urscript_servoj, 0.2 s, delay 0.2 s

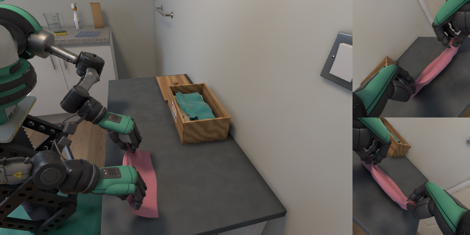R joints 72 109 -86 126 66 -22 20, 423 -406 847, 16 -1 -99, 97 21 16, 0, tips 16 43 122, 21 57 125, 4 55 125, -12 51 122, -28 53 110. L joints 72 -9 -87 89 17 -90 77, 430 -227 848, 16 0 -99, -95 27 -16, 0, tips 16 -43 122, 20 -58 125, 4 -56 124, -12 -52 122, -28 -54 109. Torso joints 210. Base. Camera 452 -741 1312, 21 80 -56, 97 -24 2
servoj([1.2516, 1.8970, -1.5061, 2.1910, 1.1486, -0.3797, 0.3428]) # right
rq_move(255) # right
set_thumb([0.016, 0.043, 0.122]) # right
set_index([0.021, 0.057, 0.125]) # right
set_middle([0.004, 0.055, 0.125]) # right
set_ring([-0.012, 0.051, 0.122]) # right
set_little([-0.028, 0.053, 0.110]) # right
servoj([1.2640, -0.1641, -1.5103, 1.5532, 0.3002, -1.5630, 1.3411]) # left
rq_move(255) # left
set_thumb([0.016, -0.043, 0.122]) # left
set_index([0.020, -0.058, 0.125]) # left
set_middle([0.004, -0.056, 0.124]) # left
set_ring([-0.012, -0.052, 0.122]) # left
set_little([-0.028, -0.054, 0.109]) # left
set_torso([0.210])
set_base([0.000, 0.000, 0.0000])

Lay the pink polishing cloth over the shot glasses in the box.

servoj([1.2803, 1.8841, -1.3890, 2.1778, 1.3122, -0.4829, 0.2356]) # right
set_thumb([0.017, 0.059, 0.115]) # right
set_index([0.021, 0.044, 0.120]) # right
set_middle([0.004, 0.050, 0.123]) # right
set_ring([-0.012, 0.050, 0.122]) # right
servoj([1.4194, -0.1481, -1.5013, 1.5566, 0.4457, -1.5442, 1.3421]) # left
set_thumb([0.017, -0.059, 0.115]) # left
set_index([0.020, -0.046, 0.121]) # left
set_middle([0.005, -0.052, 0.123]) # left
set_base([0.000, 0.000, -0.0003])
